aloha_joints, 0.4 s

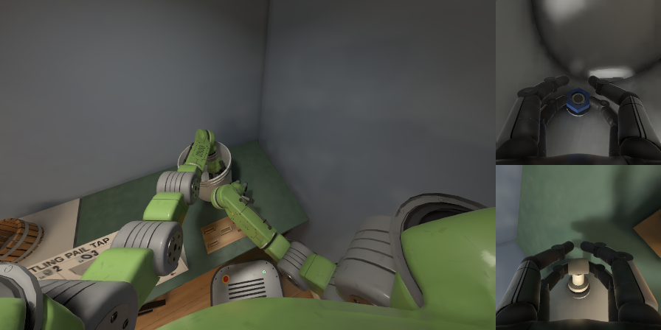R joints -40 -13 34 81 116 107 35, 477 -34 66, 47 -26 -84, -71 45 -54, 9, tips 18 -14 145, 18 11 144, -18 15 146, -18 -13 144. L joints -10 43 17 19 149 127 -63, 535 54 67, -43 -18 -89, 82 -50 -29, 27, tips 18 21 147, 18 -21 146, -18 -23 147, -18 23 147. Torso joints 718. Base. Camera 105 -11 815, 57 -9 -81, -15 -99 0
[-0.175, 0.744, 0.301, 0.326, 2.607, 2.222, -1.105, 0.21, 0.018, 0.021, 0.147, 0.018, -0.021, 0.146, -0.018, -0.023, 0.147, -0.018, 0.023, 0.147, -0.693, -0.233, 0.587, 1.410, 2.019, 1.869, 0.611, 0.07, 0.018, -0.014, 0.145, 0.018, 0.011, 0.144, -0.018, 0.015, 0.146, -0.018, -0.013, 0.144, 0.718, 0.000, 0.000, 0.000]

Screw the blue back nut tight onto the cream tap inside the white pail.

[-0.175, 0.747, 0.298, 0.326, 2.608, 2.220, -1.104, 0.21, 0.018, 0.021, 0.147, 0.018, -0.021, 0.147, -0.018, 0.014, 0.129, -0.018, -0.014, 0.129, -0.319, 0.020, 0.676, 1.087, 2.404, 2.335, 0.052, 0.17, 0.018, -0.019, 0.147, 0.018, 0.019, 0.146, -0.018, 0.021, 0.147, -0.018, -0.023, 0.148, 0.718, 0.000, 0.000, 0.000]
